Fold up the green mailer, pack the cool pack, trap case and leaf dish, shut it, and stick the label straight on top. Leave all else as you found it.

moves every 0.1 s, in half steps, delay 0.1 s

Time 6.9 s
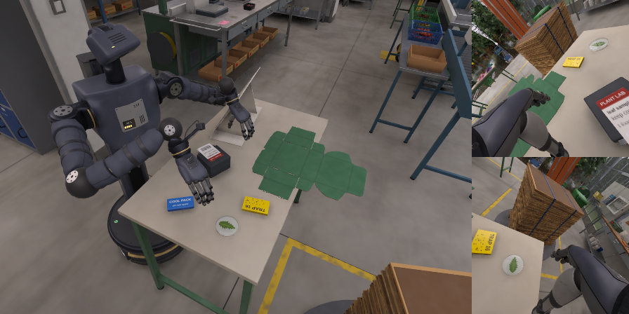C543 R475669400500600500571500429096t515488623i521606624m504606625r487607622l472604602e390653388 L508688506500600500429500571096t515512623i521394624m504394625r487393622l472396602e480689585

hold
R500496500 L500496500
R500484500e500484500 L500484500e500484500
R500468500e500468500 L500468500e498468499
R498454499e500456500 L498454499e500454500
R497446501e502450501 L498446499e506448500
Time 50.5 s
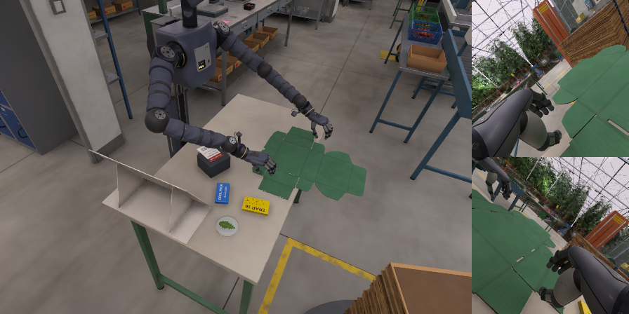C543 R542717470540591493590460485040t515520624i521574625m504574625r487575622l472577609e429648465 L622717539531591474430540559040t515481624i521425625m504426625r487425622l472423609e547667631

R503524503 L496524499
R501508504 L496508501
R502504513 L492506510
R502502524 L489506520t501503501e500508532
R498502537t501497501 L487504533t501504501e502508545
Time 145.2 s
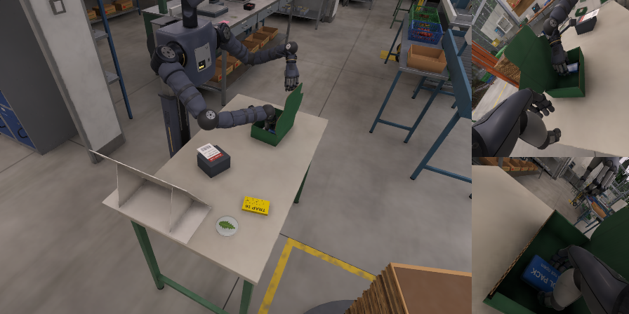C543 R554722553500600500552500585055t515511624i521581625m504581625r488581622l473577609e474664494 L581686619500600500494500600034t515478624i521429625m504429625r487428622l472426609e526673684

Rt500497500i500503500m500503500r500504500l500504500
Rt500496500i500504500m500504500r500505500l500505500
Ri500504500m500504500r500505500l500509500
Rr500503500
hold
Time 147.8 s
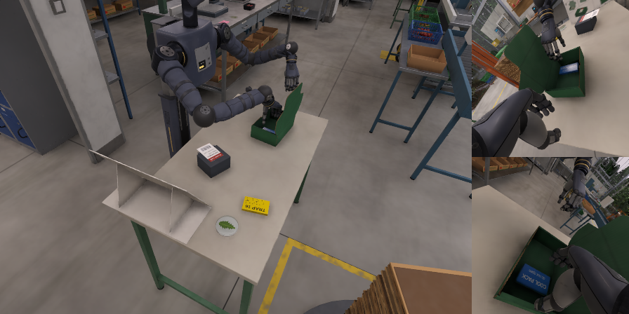C543 R548695548500600500563500577088t515496624i521598626m504599626r488599622l473597606e471653484 L581686619500600500494500600034t515478624i521429625m504429625r487428622l472426609e526673684

R429498417502556501500t500497500i500504500l499504498
R429500417499558502500
R433500416499558502500
R440498414500558500500
R448498411500560500500e416484474
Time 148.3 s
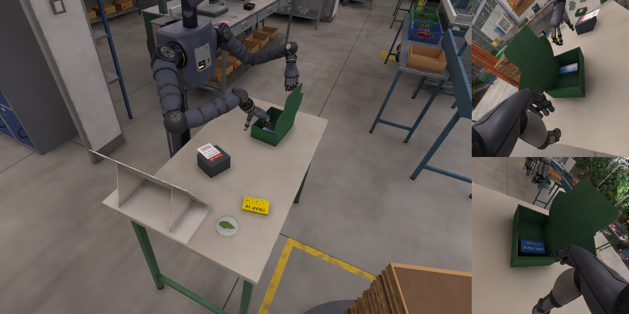C543 R530694526501600500594499535096t515490624i521601626m504603625r488603622l472603603e445652470 L581686619500600500494500600034t515478624i521429625m504429625r487428622l472426609e526673684

R457500407499560502500
R470502408501560503500
R481500405502560501500
R490500404500560500500
R497500404499562502500
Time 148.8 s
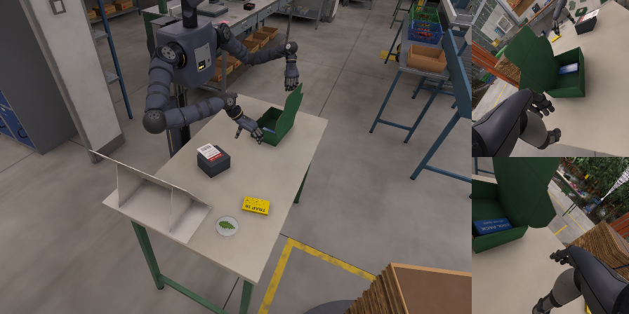C543 R521694500501600501598499480096t515490624i521601626m504603625r488603622l472603603e426649465 L581686619500600500494500600034t515478624i521429625m504429625r487428622l472426609e526674684

R503502404499562502500
R510502402498560499500
R516500402498560499500e521498501
R516500402499560502500
R516500402499560502500
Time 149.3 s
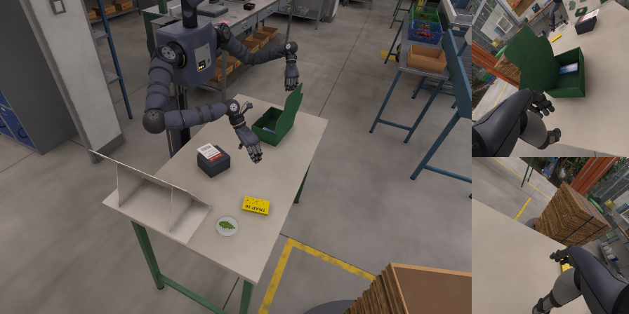C543 R522694474500600500572500430096t515491624i521601626m504603625r488603622l472603603e426649465 L581686619500600500494500600034t515478624i521429625m504429625r487428622l472426609e526673684

R516502402500560500500
R516506402498560499500
R514514401498560499500
R514526403498560499500
R516536402498560499500
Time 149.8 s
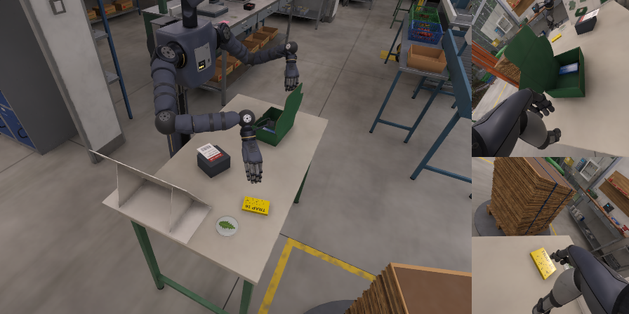C543 R526697448500600500523500403096t515491624i521601626m504603625r488603622l472603603e437651467 L581686619500600500494500600034t515478624i521429625m504429625r487428622l472426609e526673684

R517546406499558502500
R516556417499552502500e578504533
R510568446498534499500e558508528
R504572476498516499500
R500550494498504499500
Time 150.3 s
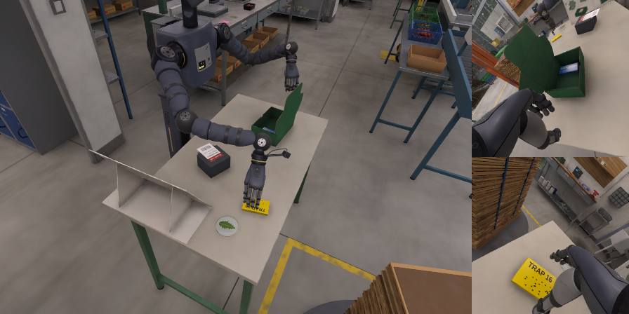C543 R529711428500600501480501402096t515491624i521601626m504603625r488603622l472603603e456654474 L581686619500600500494500600034t515478624i521429625m504429625r487428622l472426609e526673684

hold
hold
R500500500
R500502500t500505501i500499500m500496500r500497500l500497502
R501514498500502500500t500506501i500498500m500495500r500496500
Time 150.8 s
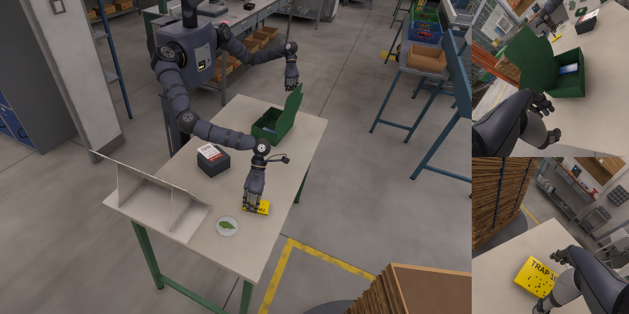C543 R529716427500600500480500402096t515491624i521601626m504603625r488603622l472603603e457656476 L581686619500600500494500600034t515478624i521429625m504429625r487428622l472426609e526673684

R501526498t500505500m500495500r500496500l500497502
R500532500500504500500i500502499m500496500r500496500l500497501
R500530500i500504498
R501518498i500504498
R500506500t500504500i500507498m500499500
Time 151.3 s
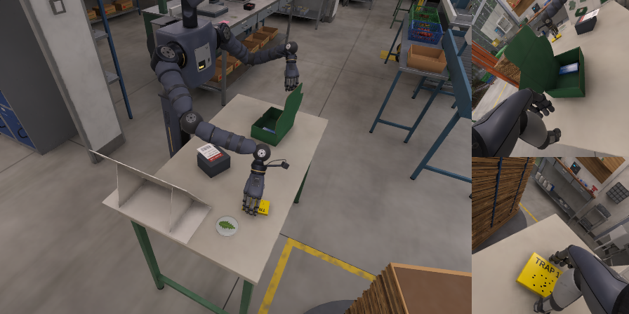C543 R529722427500600500477500403084t515497624i521595627m504596625r488597622l473595607e460658479 L581686619500600500494500600034t515478624i521429625m504429625r487428622l472426609e526673684

Rt500511501i500503499m500497500
Rt500499500i500503498m500501500
Rt500501500m500497500r500496500l499500500
Rt500502499m500495500l500494502
Rt500503500m500495500r500496500l500494502
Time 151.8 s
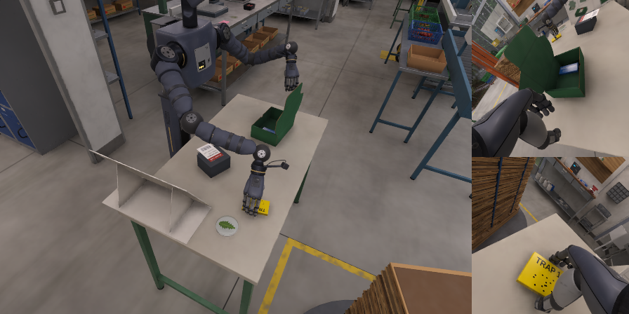C543 R529723427500600500477500403078t515501625i520595627m504594625r488595622l473593608e460658479 L581686619500600500494500600034t515478624i521429625m504429625r487428622l472426609e526673684

Rt500504500m500495500r500496500l500495501
Rt500505500i501506498m500495500r500496500l499499499
Rt500504500i501509498m500495500r500496500l499501499
Rt500501500i500508498m500499500r500501500l499507498
Rt500506500i500503499m500498500l499510497
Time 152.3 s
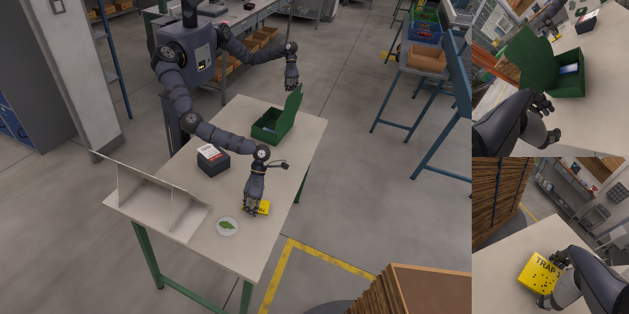C543 R529723427500600500477500403073t515506624i521599626m504588625r488589622l474582611e460658479 L581686619500600500494500600034t515478624i521429625m504429625r487428622l472426609e526673684

Rt500511500i500498501m500497500
Ri500496501
Rt500510499i500496501m500494499r500498500l499502499
Rm500492499
Rt499508500m501491499
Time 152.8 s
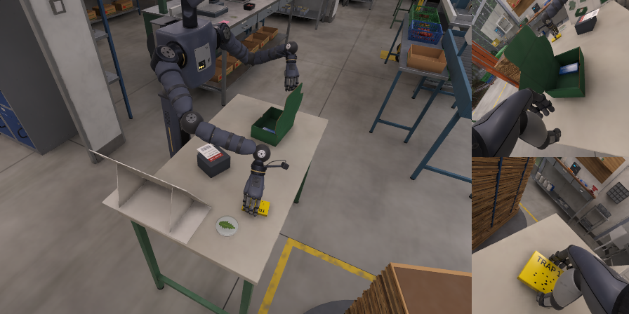C543 R529723427500600500477500403068t516510624i521595627m504590625r488591622l473589609e460658479 L581686619500600500494500600034t515478624i521429625m504429625r487428622l472426609e526673684

Ri500501500
Rl499503499
R500494500
R500466500
R498432499
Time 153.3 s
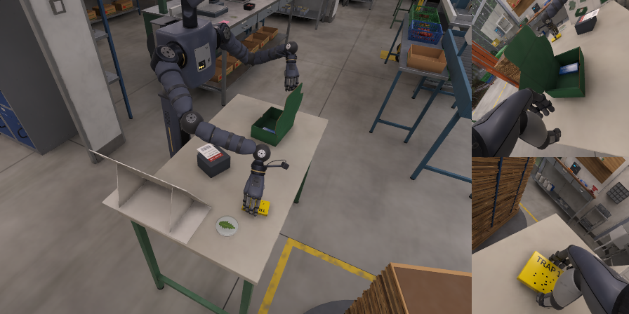C543 R529720427500600500477500403068t516509625i521595627m504589625r488590622l473588609e459657478 L581686619500600500494500600034t515478624i521429625m504429625r487428622l472426609e526673684

R500412500
R499410504500498500500
R497416522500486500500t498510499e472470471
R493428544500474500500
R488454568500458500500
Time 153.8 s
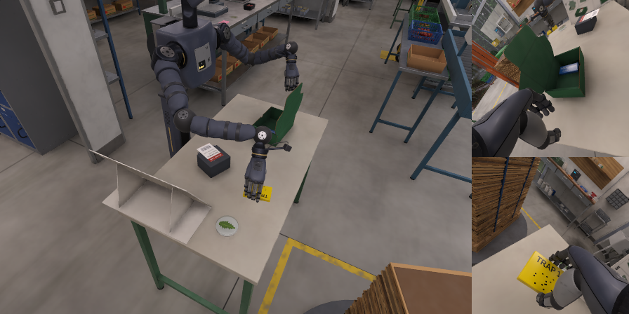C543 R529700430500600499484499401068t515509625i521595627m504590625r488590622l473589609e455651473 L581686619500600500494500600034t515478624i521429625m504429625r487428622l472426609e526673684

R486480586502446501500
R482496595502442501500
R484498596502442501500
R486500597500442500500
R486500597500440500500e453494490
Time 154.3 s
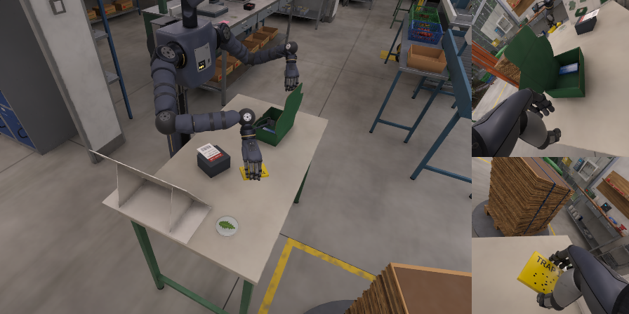C543 R525695453500600499532499405068t515509624i521595627m504590625r488590622l473589609e438651467 L581686619500600500494500600034t515478624i521429625m504429625r487428622l472426609e526673684

R484500596502440501500e457488490
R485498594502440501500
R485498594502442501500
R487500595502442501500
R489500595502442501500
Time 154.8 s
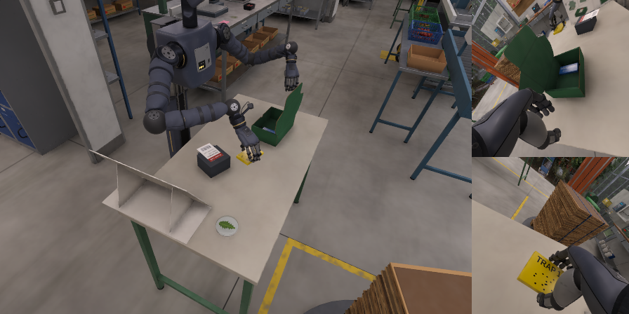C543 R522695479500600499577499436068t515509624i521595627m504590625r488590622l473589609e427649465 L581686619500600500494500600034t515478624i521429625m504429625r487428622l472426609e526674684

R491498594500442500500
R496498594500442500500
R502500594502440501500e515498501
R511500592502440501500e529498501
R520500591500442500500
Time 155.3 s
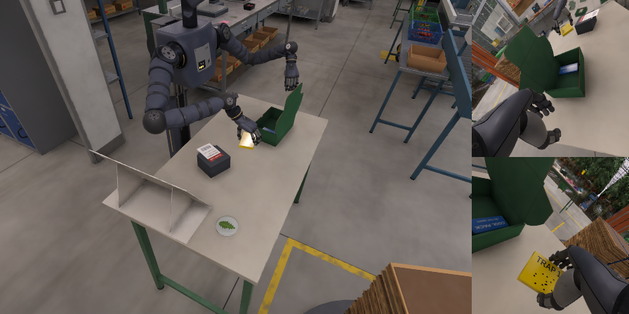C543 R521694504500600500599500486068t515509624i521595627m504590625r488590622l473589609e426650465 L581686619500600500494500600034t515478624i521429625m504429625r487428622l472426609e526673684

R529500590500442500500
R538500589502442501500
R546500587503442499500
R555502586501442498500
R562502584500444500500
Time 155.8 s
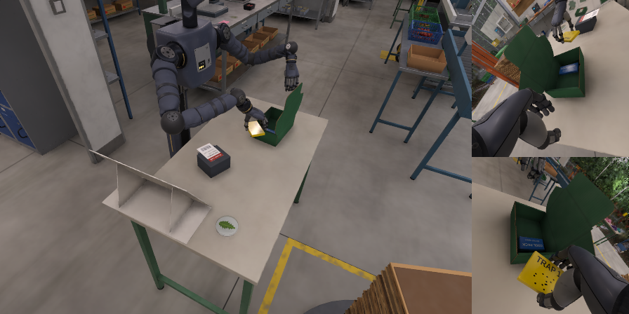C543 R531695528500600500592500539068t515509624i521595627m504590625r488590622l473589609e443652469 L581686619500600500494500600034t515478624i521429625m504429625r487428622l472426609e526673684

R565502583500444500500
R565502581501446498500
R565504577501448498500
R559514562500456500500
R548524544500466500500
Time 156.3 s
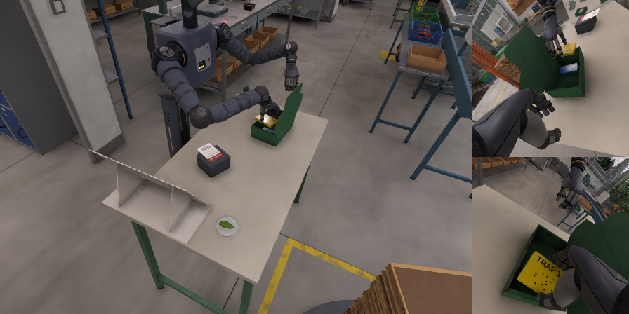C543 R548696549500600500562500579068t515509624i521595627m504590625r488590622l473590609e468653482 L581686619500600500494500600034t515478624i521429625m504429625r487428622l472426609e526673684

R526520522501482498500
R507508504501494498500
R499500497
R498498499
R500504500
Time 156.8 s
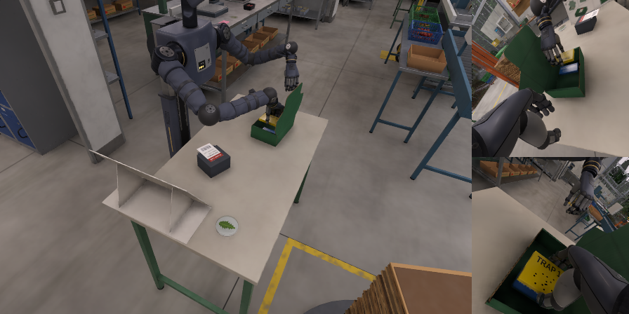C543 R553699553500600500552500585068t515509624i521595627m504590625r488590622l473590609e476654489 L581686619500600500494500600034t515478624i521429625m504429625r487428622l472426609e526673684

R503526499e499504502
R506550496
R503562497
R501562498
R498556499
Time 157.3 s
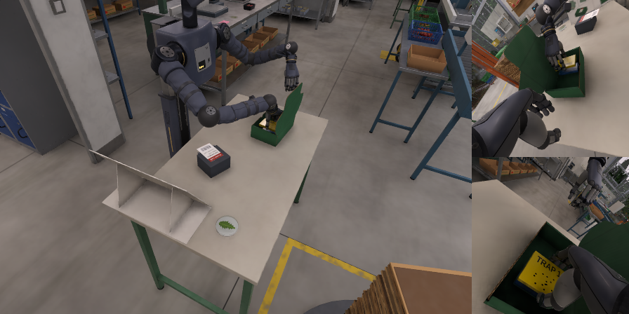C543 R554710553500600501552500585068t515509624i521595627m504590625r488590622l473590609e476657491 L581686619500600500494500600034t515478624i521429625m504429625r487428622l472426609e526673684

R500544500
R500524500
hold
R500500500
hold
Rt500507500m500494500l500501500
Rt500502500m500498500r500499500
Rt500499500i500501500m500501500r500501500
